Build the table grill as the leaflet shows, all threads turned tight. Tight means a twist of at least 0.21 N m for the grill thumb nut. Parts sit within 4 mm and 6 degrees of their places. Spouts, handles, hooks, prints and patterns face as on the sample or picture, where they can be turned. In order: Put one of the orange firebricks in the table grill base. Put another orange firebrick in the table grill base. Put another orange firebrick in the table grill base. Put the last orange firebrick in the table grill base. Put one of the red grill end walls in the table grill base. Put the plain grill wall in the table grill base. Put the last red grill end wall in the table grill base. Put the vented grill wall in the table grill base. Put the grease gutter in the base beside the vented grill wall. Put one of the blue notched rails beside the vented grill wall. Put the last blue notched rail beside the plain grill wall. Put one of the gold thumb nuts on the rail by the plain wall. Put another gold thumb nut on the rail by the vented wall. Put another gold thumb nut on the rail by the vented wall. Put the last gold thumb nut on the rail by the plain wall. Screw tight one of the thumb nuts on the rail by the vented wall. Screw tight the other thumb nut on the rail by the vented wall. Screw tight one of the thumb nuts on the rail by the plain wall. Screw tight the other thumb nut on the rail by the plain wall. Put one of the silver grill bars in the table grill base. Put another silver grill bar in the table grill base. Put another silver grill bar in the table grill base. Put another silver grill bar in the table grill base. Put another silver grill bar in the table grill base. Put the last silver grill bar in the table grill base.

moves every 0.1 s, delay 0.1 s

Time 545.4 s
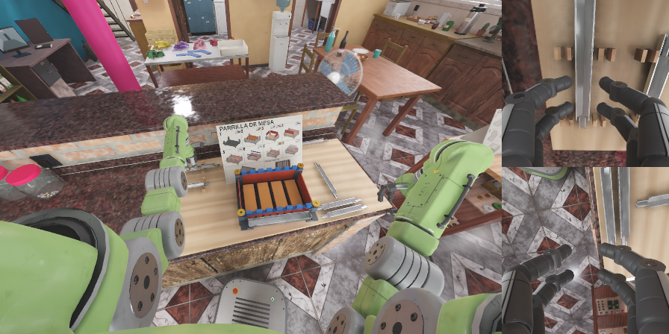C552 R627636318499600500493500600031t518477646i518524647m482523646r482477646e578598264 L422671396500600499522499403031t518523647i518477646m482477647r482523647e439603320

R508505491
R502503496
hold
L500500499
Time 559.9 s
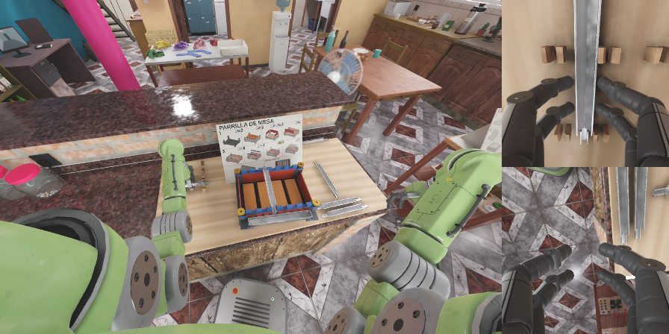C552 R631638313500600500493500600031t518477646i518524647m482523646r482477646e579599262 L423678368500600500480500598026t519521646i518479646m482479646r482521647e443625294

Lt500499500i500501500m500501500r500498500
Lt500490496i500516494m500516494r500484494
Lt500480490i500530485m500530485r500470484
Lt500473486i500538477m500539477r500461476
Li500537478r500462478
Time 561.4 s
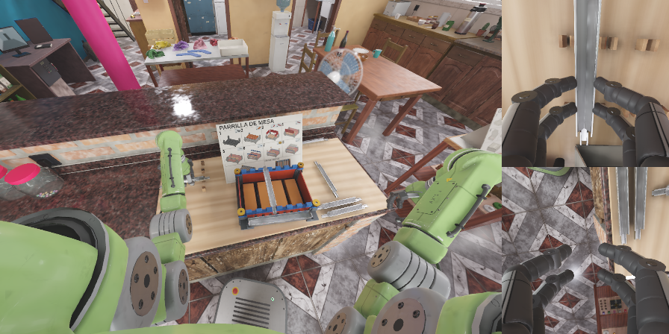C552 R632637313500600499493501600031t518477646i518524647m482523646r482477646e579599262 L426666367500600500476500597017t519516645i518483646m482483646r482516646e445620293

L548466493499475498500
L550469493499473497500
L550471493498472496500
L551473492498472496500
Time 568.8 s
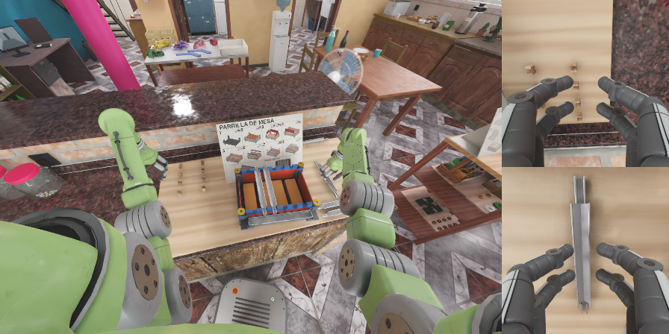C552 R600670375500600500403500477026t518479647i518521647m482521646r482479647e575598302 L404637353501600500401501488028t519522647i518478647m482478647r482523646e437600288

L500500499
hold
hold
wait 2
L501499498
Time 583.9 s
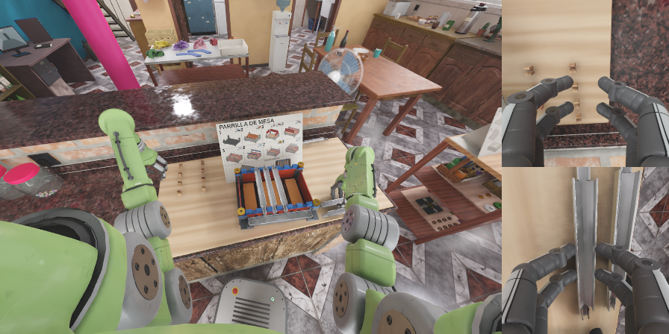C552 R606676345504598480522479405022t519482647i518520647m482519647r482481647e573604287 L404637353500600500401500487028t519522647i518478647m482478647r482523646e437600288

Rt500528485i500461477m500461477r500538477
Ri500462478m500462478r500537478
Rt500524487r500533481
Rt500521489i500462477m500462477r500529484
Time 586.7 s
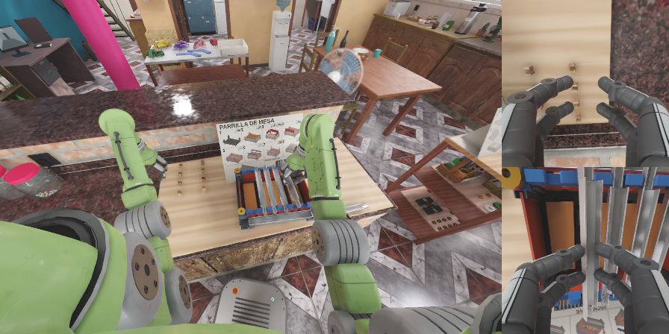C552 R542639349488599496402488486010t519493642i518519647m482518647r482492642e551601278 L404637353500600500401500487028t519522647i518478647m482478647r482523646e437600288

hold
R501499498500500501500
hold
R502499498500500501500
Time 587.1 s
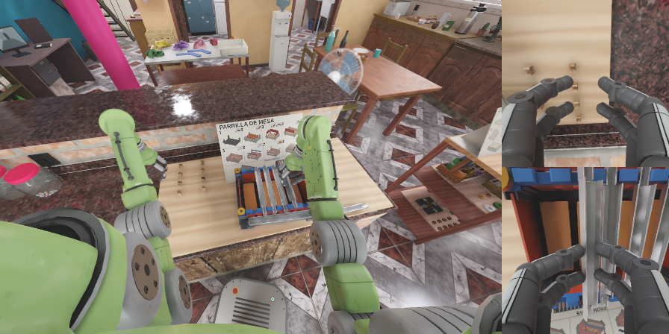C552 R540640350488599496402487488010t519493642i518519647m482518647r482492642e551602278 L404637353500600500401500487028t519522647i518478647m482478647r482523646e437600288

R503499499500500505500e505497501
R504500499499500511500e509497501
R506501499498500518500e515499504
R508503499497501524500e520502505
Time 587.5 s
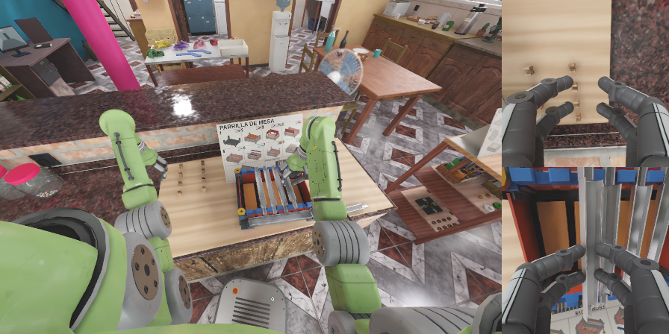C552 R541641350480598495403479488010t519493642i518519647m482518647r482492642e553602278 L404638353501600500401501487028t519522647i518478647m482478647r482523646e437601288

R509502499497501527500e522504506
R508502499498500526500
R506501499498500520500
R504500498499501514500
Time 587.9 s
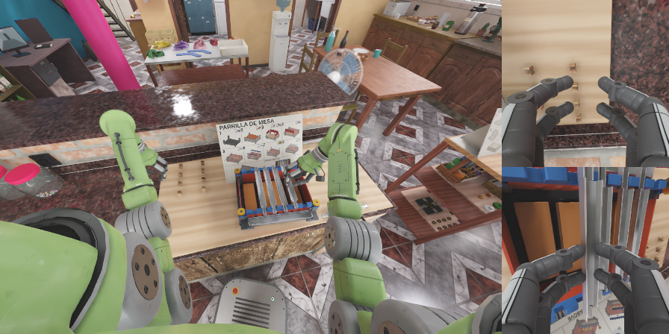C552 R543642350447584491416446490010t519493642i518519647m482518647r482492642e561604280 L404637353500600500401500487028t519522647i518478647m482478647r482523646e437601288

hold
R500499498500500502500
hold
hold
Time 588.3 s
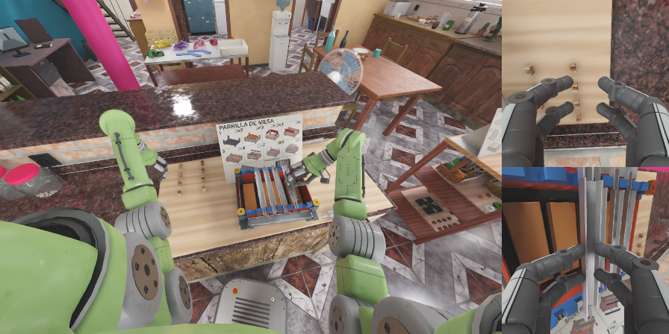C552 R543642349437577491424436491010t519493642i518519647m482518647r482492642e564605281 L404637353500600500401500487028t519522647i518478647m482478647r482523646e437601288

hold
hold
hold
R501503498
R501506497
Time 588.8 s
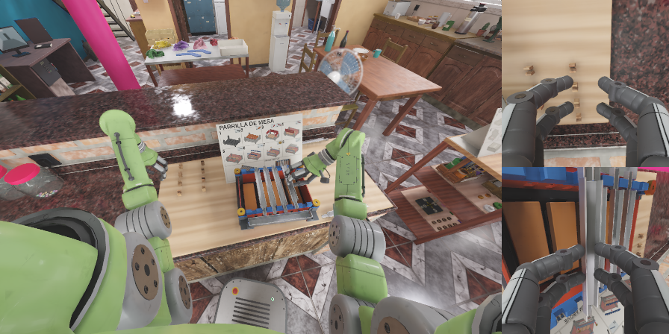C552 R543642350437577491424436491010t519493642i518519647m482518647r482492642e564605281 L404637353500600500401500487028t519522647i518478647m482478647r482523646e437601288

R501508497499500499500
R501507499
R501506500499500500500
R501504500
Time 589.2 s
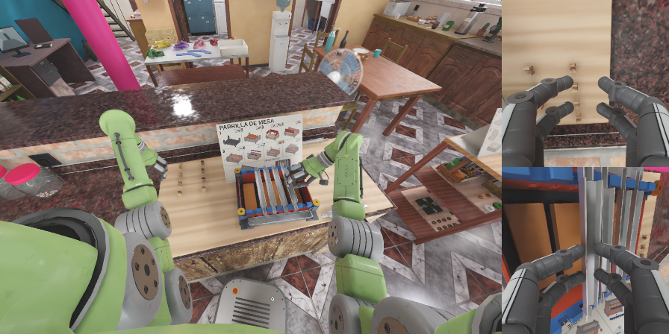C552 R543645349438577490423437492010t519493642i518519647m482518647r482492642e564606281 L404637353500600500401500487028t519522647i518478647m482478647r482523646e437601288

R500503500500500500500
R500502500502500500500
R500502499503500500500
R501503498503500500500
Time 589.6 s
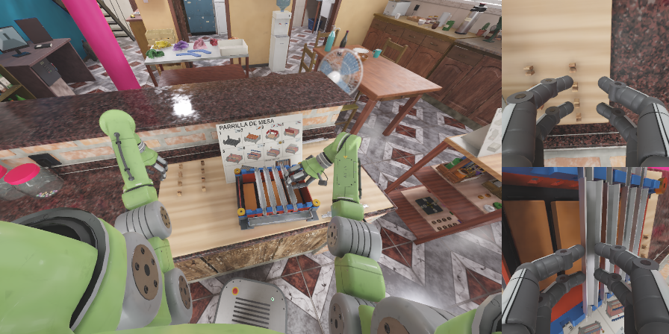C552 R543647350437577490423437491010t519493642i518519647m482518647r482492642e564608281 L404637353500600500401500487028t519522647i518478647m482478647r482523646e437601288

hold
R501500498
hold
hold
Rr500527485
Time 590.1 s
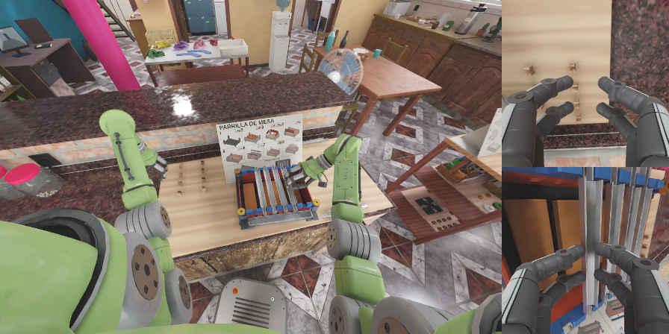C552 R543648350437577492423437490010t519493642i518519647m482519647r482492642e563609280 L404637353500600500401500487028t519522647i518478647m482478647r482523646e437601288

Rt500511495i500469483m500469483r500518491
Rt500497501i500487494m500488494r500501500
Rt500487504i500502499m500502499r500487504
Rt500486504i500504499m500504499r500485504
Rt500487503i500505500m500505500r500486504
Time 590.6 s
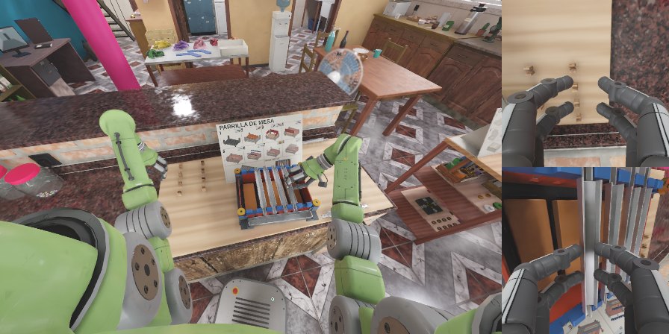C552 R543647350437577492423437490015t519487644i518518647m482518646r482488644e564609281 L404637353500600500401500487028t519522647i518478647m482478647r482523646e437601288

Rt500495501r500494502
Rt500499500i500501500m500501500r500499500
Rt500502499
Rt500502500r500502500
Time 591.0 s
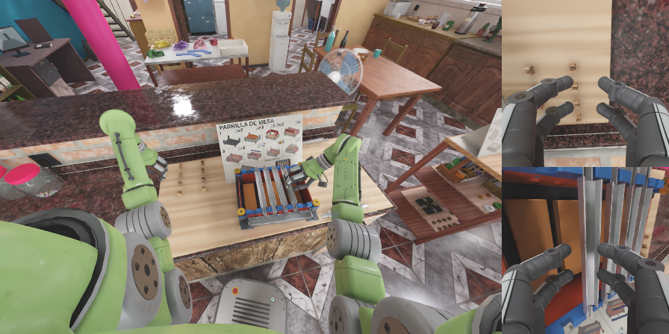C552 R543648350437577492423437490029t519477646i518522646m482522646r482477647e563609280 L404637353500600500401500487028t519522647i518478647m482478647r482523646e437601288

Rt500501500r500501500
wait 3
R501499499
R506493499
R511487500
R512483500500501500500
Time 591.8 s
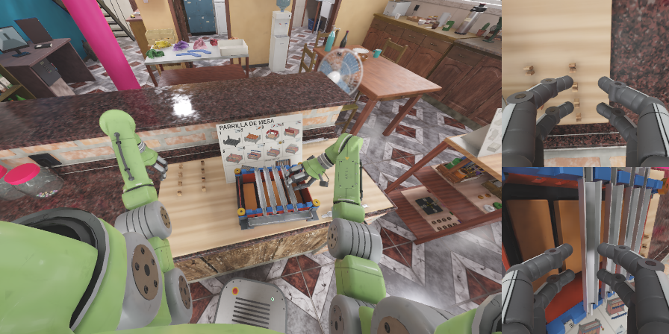C552 R545646350437578492423437490028t519478647i518522646m482522646r482478647e564608281 L404637353500600500401500487028t519522647i518478647m482478647r482523646e437601288

R511484499498503498500
R516487497494508494500
R523491495491514491500
R531499492489518489500e505487496 Le500501501
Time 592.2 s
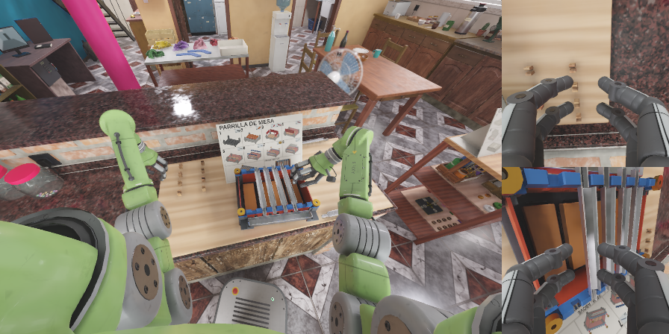C552 R551640350441580493419441500028t519478647i518522646m482522646r482478647e565603281 L404637353500600500401500487028t519522647i518478647m482478647r482523646e437601288

R537506491488520487500
R542511490489522486500
R542514490490522486500
R542516489490523487500
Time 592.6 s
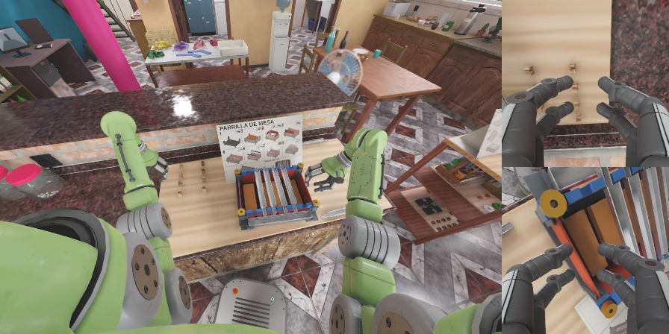C552 R567645347455589495415459534028t519478647i518522646m482522646r482478647e568601279 L404639353500600500401501487028t519522647i518478647m482478647r482523646e437602288

R541518489491524487500
R541520487493524486500
R540520486494525486500
R539521486495525487500
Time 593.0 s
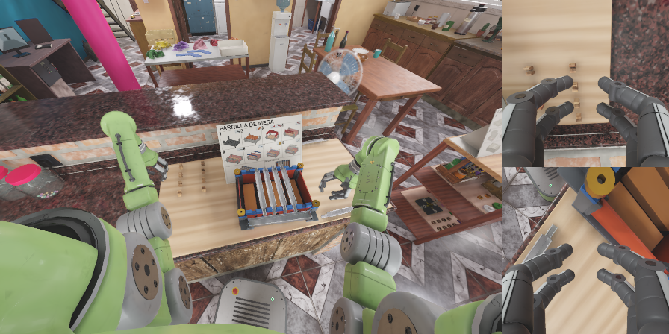C552 R585653342471596497427480565028t519478647i518522646m482522646r482478647e570606276 L404638353500600500401500487028t519522647i518478647m482478647r482523646e437602288

R539522486496526487500
R539525485497526486500
R537526486498526487500
R531525488499523489500
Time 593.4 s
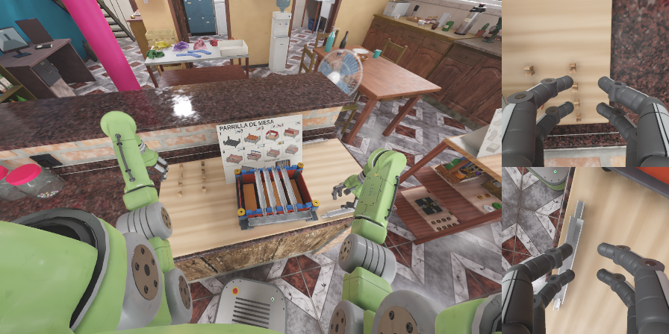C552 R602663337488599499454496589028t519478647i518522646m482522646r482478647e572616272 L404638353500600500401500487028t519522647i518478647m482478647r482523646e437602288

R523522491500519491500
R513516494500512493500
R505509497500506496500
hold
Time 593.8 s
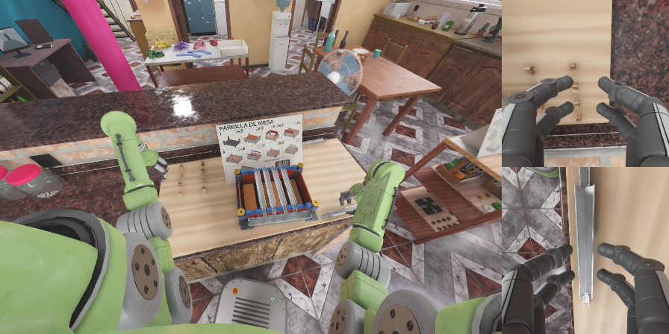C552 R610671334499600500476500597028t519478647i518522646m482522646r482478647e572623269 L404638353500600500401500487028t519522647i518478647m482478647r482523646e437602288

hold
hold
R500500499
R500501499r500501500
R500506499t500501500i500499500m500499500
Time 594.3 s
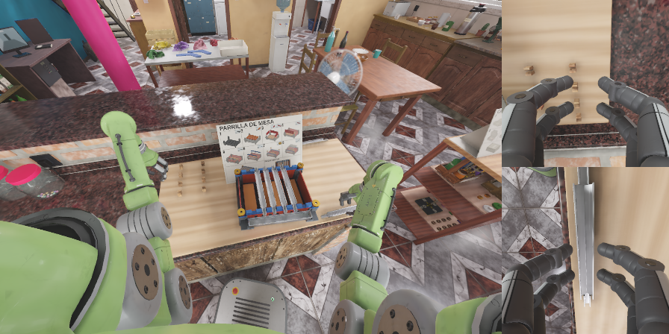C552 R610672334500600500477500597028t519478647i518522646m482522646r482478647e571624269 L404638353500600500401500487028t519522647i518478647m482478647r482523646e437602288

R500512499
R500515499500499500500
R500514499
R500508499
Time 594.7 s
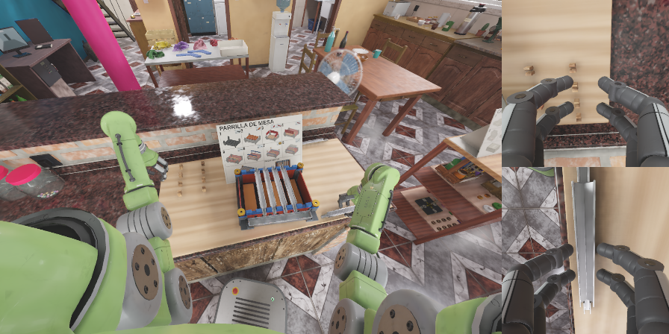C552 R610676334500600499477501597027t519479647i518522646m482522646r482479647e571626269 L404638353500600500401500487028t519522647i518478647m482478647r482523646e437602288

R501502499501500500500
hold
hold
Rt500503500i500498500m500498500r500503500
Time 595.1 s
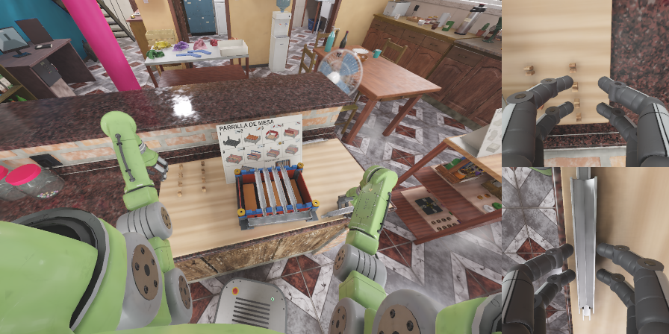C552 R611679334500600500476500597027t519479647i518522646m482521646r482479647e571626268 L404638353500600500401500487028t519522647i518478647m482478647r482523646e437602288

Rt500505500i500496500m500496500r500505500
Rt500505500i500496500m500496500r500505500
Rt500501500i500495500m500495500r500505500
Rt500506498i500492497m500492497r500509497
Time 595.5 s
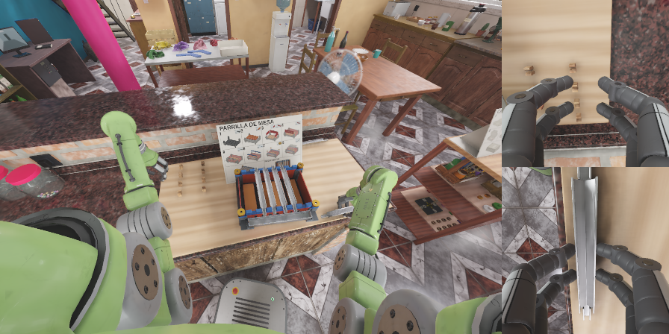C552 R611679334500600500476500597021t519482647i518520647m482519647r482482647e571626268 L404638353500600500401500487028t519522647i518478647m482478647r482523646e437602288

Rt500516493i500477490m500477490r500523489
Rt500526486i500465480m500465480r500536479
Rt500527485i500463478m500463478r500538477
Rt500526486i500463479m500463479r500537478
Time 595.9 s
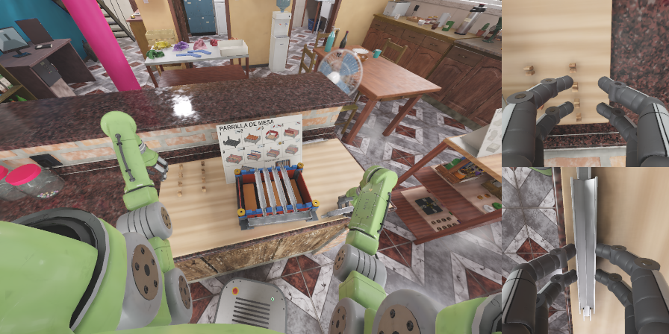C552 R611679334500600500476500597017t519484646i518518646m482517646r482484646e571626268 L404638353500600500401500487028t519522647i518478647m482478647r482523646e437602288

hold
hold
R499490499
R499480500500499500500
R496468506500494500500
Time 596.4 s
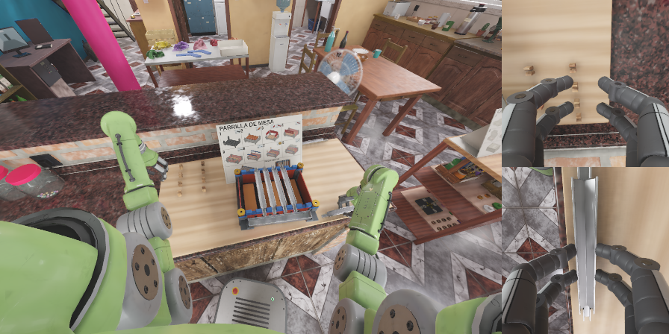C552 R610676334500600500476500597017t519484646i518518646m482517646r482484646e571626268 L404638353500600500401500487028t519522647i518478647m482478647r482523646e437602288

R492461513500488501500
R487456522500483502500
R482456529499479502500
R479458534499476502500
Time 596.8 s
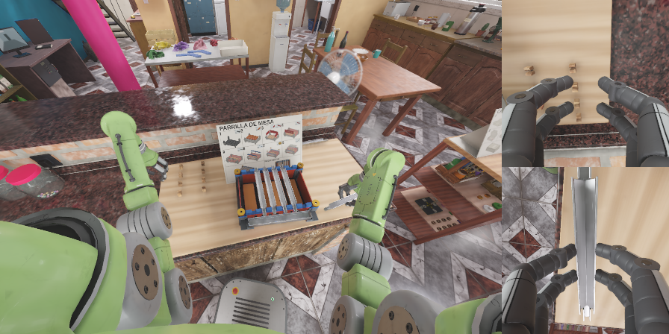C552 R606660341498600500458499591017t519484646i518518646m482517646r482484646e572618273 L404638353500600500401500487028t519522647i518478647m482478647r482523646e437602288

R477460535500474503500
R473462532501473504500
R467464527501472503500
R459469519501470503500
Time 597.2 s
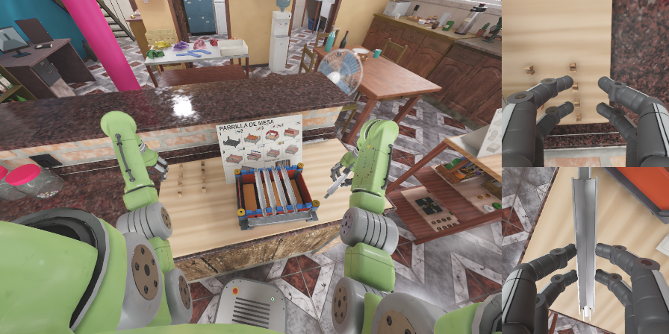C552 R596644355495600498427497569017t519484646i518518646m482517646r482484646e572604285 L404638353500600500401500487028t519522647i518478647m482478647r482523646e437602288

R453476510502469504500
R448485498502470504500
R446494489502472504500
R446500484502474503500
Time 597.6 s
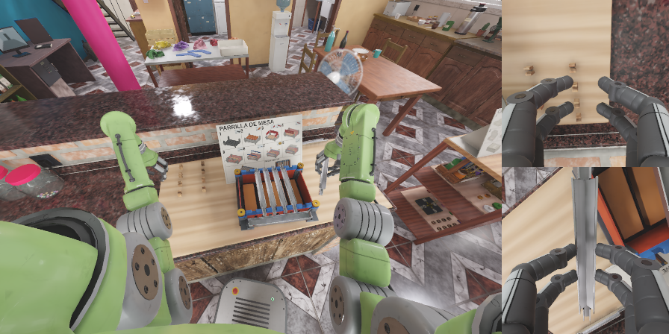C552 R575636358491600497405493531017t519484646i518518646m482517646r482484646e565595288 L404638353500600500401500487028t519522647i518478647m482478647r482523646e437602287

R448504482502475503500
R455509483502477503500
R465512487501481503500e488503487 Le500501501
R480511492500488503500
